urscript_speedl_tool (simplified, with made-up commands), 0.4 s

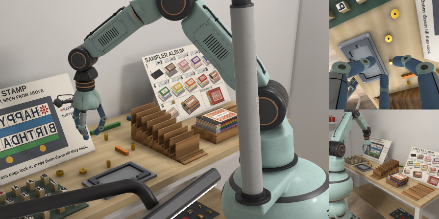R -243 665 1438, 0 100 0, 13 0 99, 36, tips 0 -26 147, 23 13 147, -22 13 147. Base. Camera 821, 0 38 93, 100 -1 0

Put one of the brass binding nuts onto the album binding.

speedl(in_tool([0.043, -0.006, 0.106, 0.00, 0.00, -0.66]), a=5)
rq_move(191)
set_thumb([0.000, 0.000, 0.000])
set_index([0.000, 0.000, 0.000])
set_middle([0.000, 0.000, 0.000])
set_base([0.000, 0.000, 0.000])
